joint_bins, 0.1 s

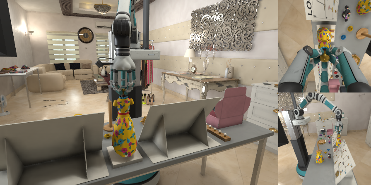R joints 22 52 78 0 51 -148, 653 -241 331, 0 0 -100, -58 81 0, 20, tips 0 -18 146, 18 -6 146, 11 14 146, -11 14 146, -17 -5 146. Torso joints 878. Base. Camera 1306 -432 493, -90 37 -24, 38 93 1

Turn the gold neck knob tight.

128 128 128 128 128 166 8 128 128 128 128 128 128 128 128 128 128 128 128 128 128 128 128 128 128 128
